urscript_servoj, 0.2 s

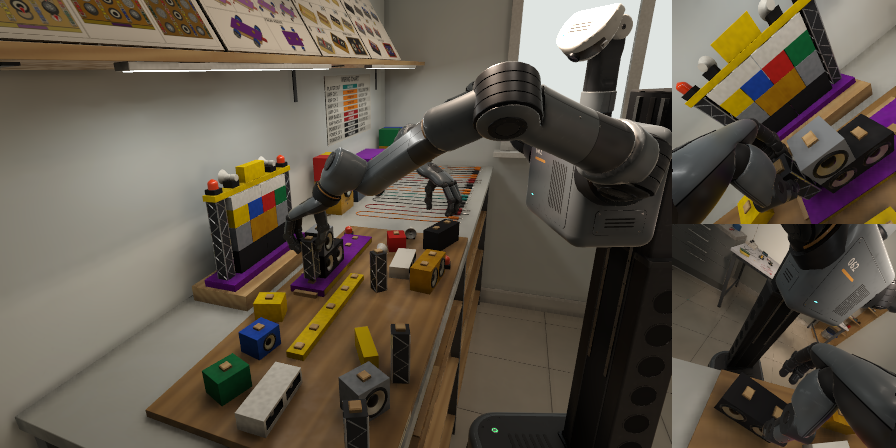R joints 105 97 -118 121 -44 78 66, 330 -212 133, 1 0 -100, -75 66 0, 63, tips 17 7 124, 27 86 125, 6 86 125, -16 87 121. L joints 113 48 -119 95 82 -32 60, 684 53 133, 0 0 -100, -94 33 0, 25, tips 18 -26 123, 25 -67 125, 6 -67 125, -14 -61 121. Torso joints 629. Base. Camera 539 950 508, 8 -94 -34, -100 -7 -5
servoj([1.8335, 1.6921, -2.0606, 2.1129, -0.7622, 1.3620, 1.1533]) # right
rq_move(89) # right
set_thumb([0.017, 0.007, 0.124]) # right
set_index([0.027, 0.086, 0.125]) # right
set_middle([0.006, 0.086, 0.125]) # right
set_ring([-0.016, 0.087, 0.121]) # right
servoj([1.9681, 0.8324, -2.0761, 1.6545, 1.4334, -0.5515, 1.0490]) # left
rq_move(189) # left
set_thumb([0.018, -0.026, 0.123]) # left
set_index([0.025, -0.067, 0.125]) # left
set_middle([0.006, -0.067, 0.125]) # left
set_ring([-0.014, -0.061, 0.121]) # left
set_torso([0.629])
set_base([0.000, 0.000, 0.0000])

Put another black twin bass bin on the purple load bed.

servoj([1.7967, 1.6855, -2.0742, 2.1160, -0.7873, 1.3482, 1.1162]) # right
rq_move(88) # right
set_thumb([0.017, 0.006, 0.124]) # right
set_middle([0.006, 0.085, 0.124]) # right
set_ring([-0.016, 0.086, 0.121]) # right
servoj([1.9669, 0.8329, -2.0761, 1.6529, 1.4338, -0.5510, 1.0468]) # left
rq_move(228) # left
set_thumb([0.019, -0.043, 0.119]) # left
set_index([0.024, -0.056, 0.121]) # left
set_middle([0.006, -0.061, 0.123]) # left
set_ring([-0.014, -0.062, 0.121]) # left
set_base([0.000, 0.000, 0.0002])
